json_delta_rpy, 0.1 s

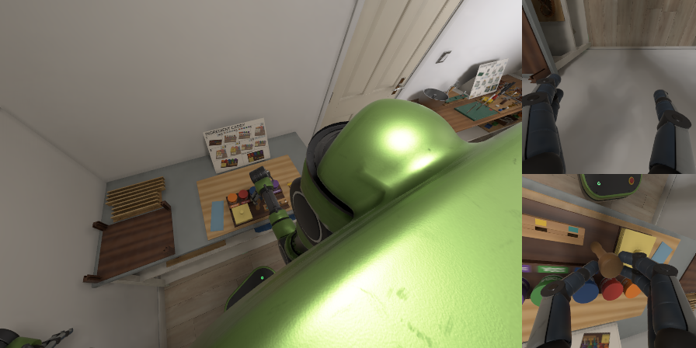R 407 -349 136, 2 34 -94, 6 94 35, 26, tips 0 -22 145, 12 21 146, -12 21 147. L 407 529 243, 11 8 -99, -86 50 -6, 126, tips 0 75 145, 12 -74 147, -12 -74 147. Base. Head -45 55. Camera 84 -51 1030, 40 -40 -82, -70 -71 0

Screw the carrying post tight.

{"right": {"position": {"x": -0.5, "y": 0.7, "z": 0.0}, "rotation": {"roll": 0.1, "pitch": -0.2, "yaw": -11.7}, "grip": 0.09}}
